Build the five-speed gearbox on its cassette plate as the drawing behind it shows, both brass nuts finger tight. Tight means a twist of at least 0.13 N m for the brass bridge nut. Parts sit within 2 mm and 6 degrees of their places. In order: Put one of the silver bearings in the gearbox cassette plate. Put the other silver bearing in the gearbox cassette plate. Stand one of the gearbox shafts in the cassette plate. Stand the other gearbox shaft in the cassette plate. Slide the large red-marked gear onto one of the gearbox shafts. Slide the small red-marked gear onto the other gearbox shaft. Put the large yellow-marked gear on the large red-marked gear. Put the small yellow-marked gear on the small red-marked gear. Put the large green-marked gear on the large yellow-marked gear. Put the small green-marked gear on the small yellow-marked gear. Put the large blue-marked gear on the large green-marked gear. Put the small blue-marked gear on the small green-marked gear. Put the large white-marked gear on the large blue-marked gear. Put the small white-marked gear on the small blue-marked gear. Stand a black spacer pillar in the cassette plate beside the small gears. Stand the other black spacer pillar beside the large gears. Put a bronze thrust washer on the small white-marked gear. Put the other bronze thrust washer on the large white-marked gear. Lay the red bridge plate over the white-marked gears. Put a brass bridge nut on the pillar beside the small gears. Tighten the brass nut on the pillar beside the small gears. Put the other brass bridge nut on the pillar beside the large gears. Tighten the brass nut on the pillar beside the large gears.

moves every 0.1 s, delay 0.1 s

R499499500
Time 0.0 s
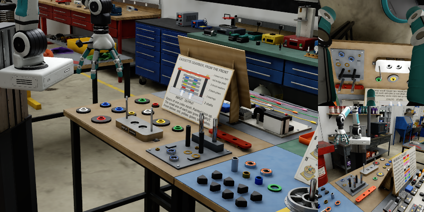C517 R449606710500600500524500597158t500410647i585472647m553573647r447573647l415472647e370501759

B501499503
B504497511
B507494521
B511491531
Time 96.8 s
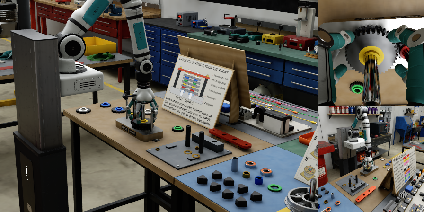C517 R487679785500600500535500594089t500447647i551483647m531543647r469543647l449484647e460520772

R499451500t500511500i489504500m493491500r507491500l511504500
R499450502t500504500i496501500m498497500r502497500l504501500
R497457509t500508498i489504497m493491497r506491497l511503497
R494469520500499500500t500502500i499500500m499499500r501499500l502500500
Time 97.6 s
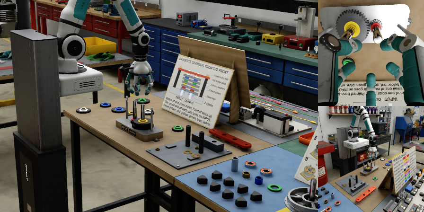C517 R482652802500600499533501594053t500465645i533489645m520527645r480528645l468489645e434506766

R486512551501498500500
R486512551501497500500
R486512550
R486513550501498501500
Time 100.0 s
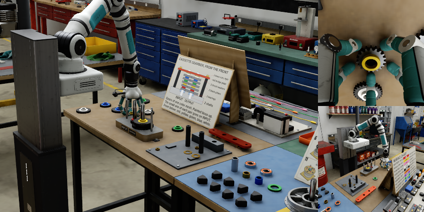C517 R469697850500600500538500592059t500462647i535488647m522530646r478530646l464488647e448541813

Ri501500500
Rt500502500i499501500m499499500r501499500l501501500
Rt500505500i496502500m497496500r503496500l505502500
hold
Rt500506500i495501500m497496500r503496500
Rt500505500i495501500m497496500r503496500l505501500
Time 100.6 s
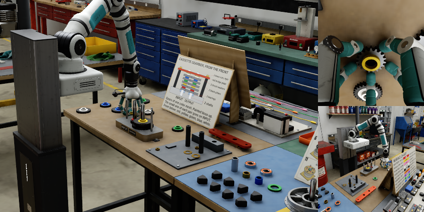C517 R469697850500600500538500592051t500466647i532490646m520528646r480527646l468490647e448541813

Rt500505500i495501500m497496500r503496500l505501500
Rt500506500i495501500m497496500r503496500l505501500
Rt500501500i499500500m497496500r503496500l505502500
Rt500505498i494502498m496495498r504495498l506502498
Rt500516493i480507490m488483490r512483490l519506490
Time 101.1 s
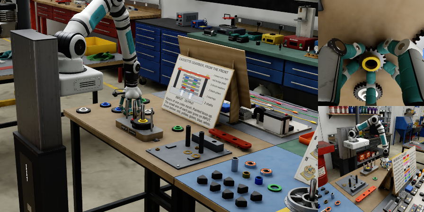C517 R469697850500600500538500592043t500470648i529490647m518524647r483523647l472491647e448541813

Rt500525486i468511480m481474480r519474480l530511480
Rt500527484i465512477m479471477r521471477l534512477
Rt500526485l533511478
Ri466511478r521472478l532511479
Rt500525486
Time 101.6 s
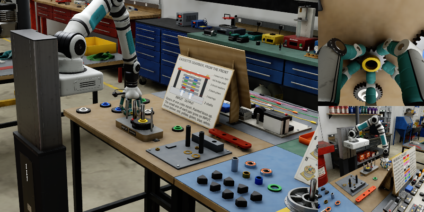C517 R469697850500600500538500592039t500472646i527491646m516523646r484522646l474491646e448541813

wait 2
R500491499
R500481499
R500467499
R500456497
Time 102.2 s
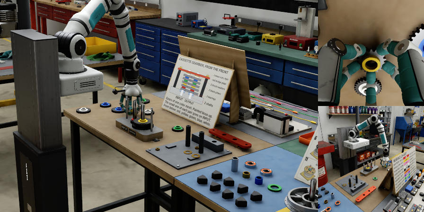C517 R469692850500600500538500592039t500472646i527491646m516523646r484522646l474491646e447539811

R500450491
R502451484500499500500
R504456473500498500500
R505463463500497500500
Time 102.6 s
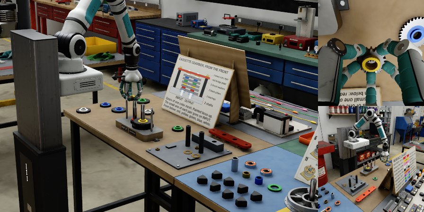C517 R470671845500600500537499593039t500472646i527491646m516523646r484522646l474491646e441524800

R506469456499497500500
R507473453499497500500
R506476452500497500500
R506477452500496500500
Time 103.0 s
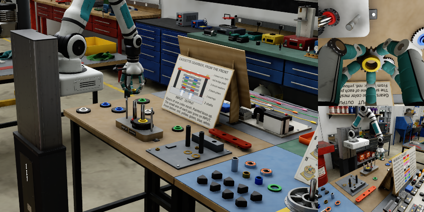C517 R473658826500600500533500594039t500472646i527491646m516523646r484522646l474492646e437512783

R507480452499496500500
R507485453499497500500
R505497460499497500500
R504508469
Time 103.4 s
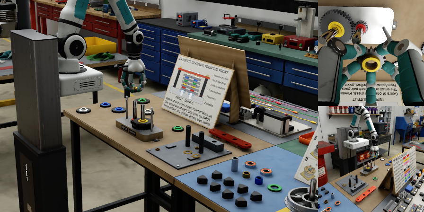C517 R475651806500600501528499596039t500472646i527491646m517523646r484522646l474492646e431505768

R503514482499499500500
R502514492
R500510497
R500505499
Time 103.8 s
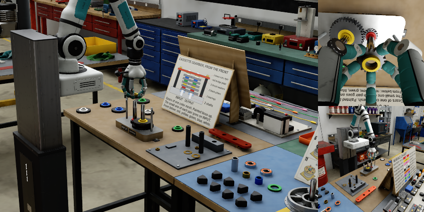C517 R476657799500600500526500596039t500472646i527491646m517523646r484522646l474492646e435506768

hold
hold
hold
R500504498500499500500
R500509498
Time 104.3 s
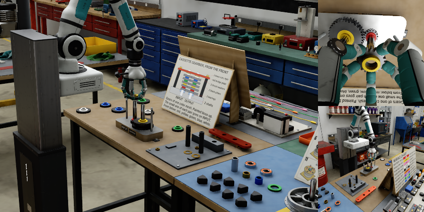C517 R476658799500600500526500596039t500472646i527491646m517523646r484522646l474492646e436507769

R500511498
R500512498
R500517499
R500524499
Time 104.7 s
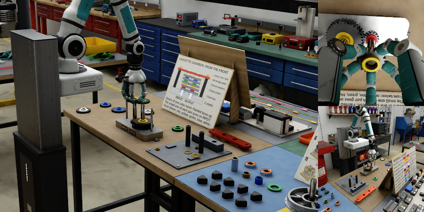C517 R476663799500600499526501597039t500472646i527491646m517523646r484522646l474492646e440509772

R500531499
R499533498
R499527498
R500518499
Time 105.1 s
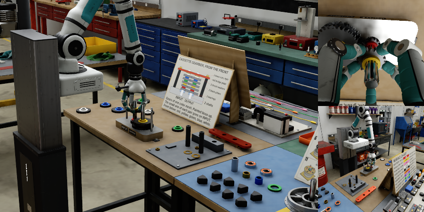C517 R476676799500600499526501597039t500472646i527491646m517523646r484522646l474492646e450517780

R499508499
hold
hold
hold
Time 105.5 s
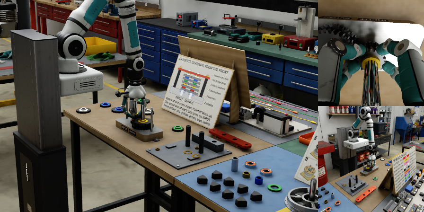C517 R476681799500600499526501597039t500472646i527491646m517523646r484522646l474492646e454520783

R500500498t500519491i474510485m483478485r517477485l525508486
Rt500507497i490504496m494492496r506492496l509503496
Rt500499500i500499500m500499500r500500501l500500501
Ri500499500m501500500r500500499l499500500
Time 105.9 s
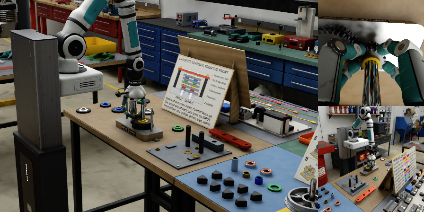C517 R476681799500600499526501597041t500472646i528491646m517524646r483523646l474491646e454520783

Rt500499500r500500499
Ri500500499m500500499r500500499l499500499
Rt500498499i502499499m500502499r498502499l497499500
Rt500496499i503499499m501503499r497503500l495498500
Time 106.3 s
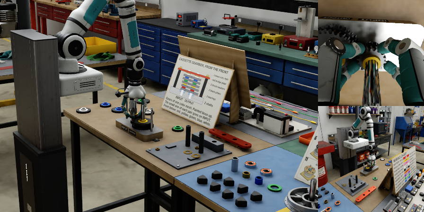C517 R476681799500600499526501597045t500470646i530490646m519525646r483525646l473491645e454520783

Rt500497500l495498501
Ri501500500m501501500r499501500l495498501
Rl496499501
hold
Rl497499501
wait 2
R500489499t500496500i504499501m503503501r497504501l493498502
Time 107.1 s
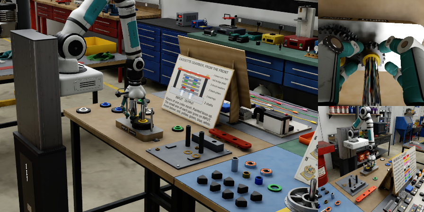C517 R476681799500600499526501597051t500467646i532490646m520527646r481527646l468490645e454520783

R500477499t500492500i508497501m505506501r495507501l488496502
R499463499t500489501i511496501m507509501r493509501l489497501
R500455499t500488500i512496500m507510500r493510500l490497500
R500454502t500488500i512496500m507510500r493510500l491497500
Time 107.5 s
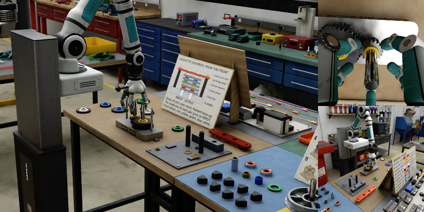C517 R476672799500600500526500597065t500459646i538487647m524532647r476533647l459487647e447514777

R500459508t500489500i511496500m507510500r493510500l491497500
R501471521t500492500i508497500l493497500
R502485534500501500500
R502499543
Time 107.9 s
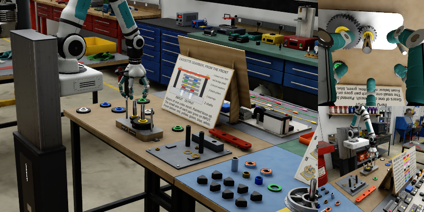C517 R476655804500600500526500597092t500445647i551483647m532544647r468544647l449483647e434506769

R502509548500501501500i501500500r499501500
R503514550501501501500
R502515550501502500500
R502515550
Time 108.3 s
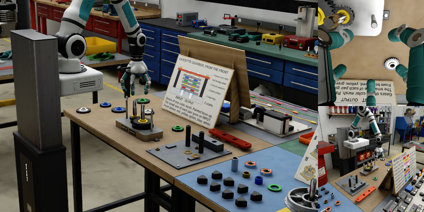C517 R477658825500600499527501596096t500444647i553482647m533545647r467545647l447482647e438512781

R502515549501501500500
R502514549501501500500
R502514549501501500500
R502515549501502500500
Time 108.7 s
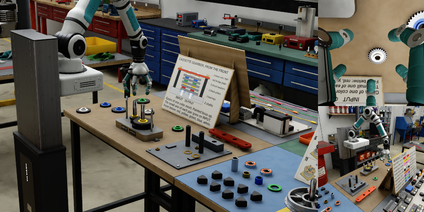C517 R478664847500600499530501596096t500444647i553483647m533545647r467545647l447482647e442521796

R502515549
R502514549501501500500
R502514549
R501515549502501499500
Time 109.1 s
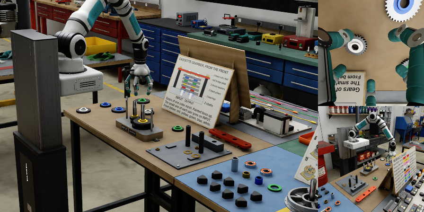C517 R479671870499600499532502595096t500444647i553483647m533545647r467545647l447482647e444534809

R502515549501502499500
R502514550501502500500
R502514549
R501513544501501500500
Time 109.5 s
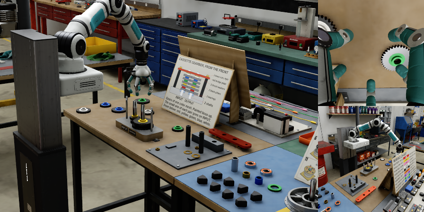C517 R480678892500600499534501594096t500444647i553483647m533545647r467545647l447482647e445551821

R501511537
R501507526
R501504515
R501501506
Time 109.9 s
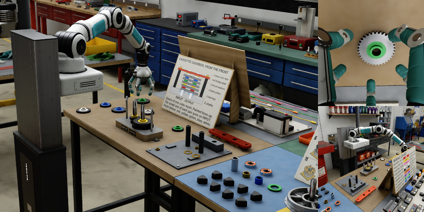C517 R480684909500600499535501594096t500444647i553483647m533545647r467545647l447482647e445570828

R500500502
R500499500
hold
hold
